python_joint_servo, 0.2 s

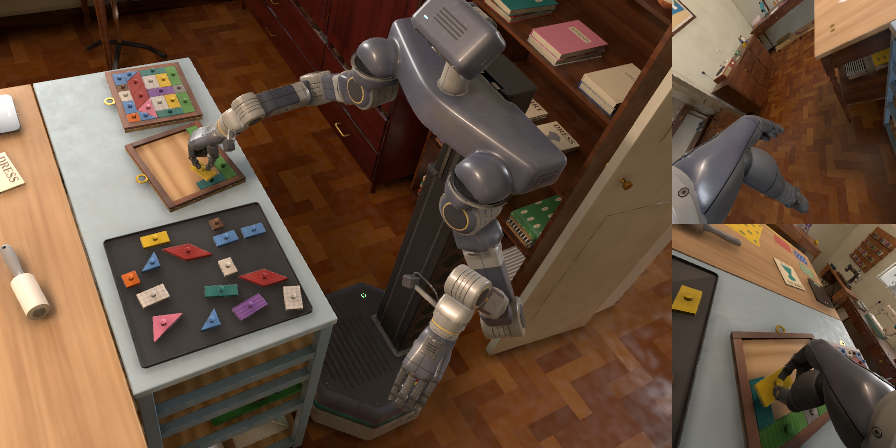R joints 83 52 -87 109 25 -80 53, 460 -377 77, 1 1 -100, 84 -54 0, 2, tips 15 35 124, 16 60 125, 6 45 65, -10 41 58, -21 41 53. L joints 107 38 -61 132 39 -104 16, 309 420 170, 0 0 -100, -87 -50 0, 96, tips 15 12 123, 21 -106 124, 4 -106 125, -13 -107 122, -28 -104 102. Torso joints 617. Base. Camera 848 786 1296, -39 -52 -75, -88 46 14
right.servo_j([1.448, 0.907, -1.524, 1.903, 0.433, -1.404, 0.920])
right.gripper.move(0.002)
right.move_thumb(0.015, 0.035, 0.124)
right.move_index(0.016, 0.060, 0.125)
right.move_middle(0.006, 0.045, 0.065)
right.move_ring(-0.010, 0.041, 0.058)
right.move_little(-0.021, 0.041, 0.053)
left.servo_j([1.861, 0.661, -1.064, 2.308, 0.685, -1.814, 0.286])
left.gripper.move(0.096)
left.move_thumb(0.015, 0.012, 0.123)
left.move_index(0.021, -0.106, 0.124)
left.move_middle(0.004, -0.106, 0.125)
left.move_ring(-0.013, -0.107, 0.122)
left.move_little(-0.028, -0.104, 0.102)
torso.move(0.617)
base.move(0.000, 0.000, 0.000)

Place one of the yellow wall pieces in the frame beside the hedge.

right.servo_j([1.494, 0.885, -1.522, 1.905, 0.373, -1.476, 1.008])
right.gripper.move(0.000)
right.move_thumb(0.016, 0.042, 0.122)
right.move_index(0.017, 0.052, 0.123)
right.move_middle(0.006, 0.045, 0.064)
right.move_ring(-0.010, 0.042, 0.057)
left.servo_j([1.859, 0.661, -1.063, 2.307, 0.685, -1.814, 0.287])
